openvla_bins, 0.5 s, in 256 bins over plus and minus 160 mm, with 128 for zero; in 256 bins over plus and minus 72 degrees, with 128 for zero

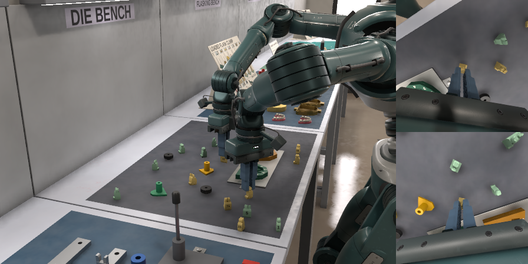R 76 57 1242, 0 95 33, 52 -28 81, 6. L 124 129 1032, 1 95 32, -87 17 -46, 7. Base. Camera 1355, -1 -95 -33

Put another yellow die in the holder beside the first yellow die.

139 108 123 128 107 121 0 128 128 128 128 128 128 1 128 128 128
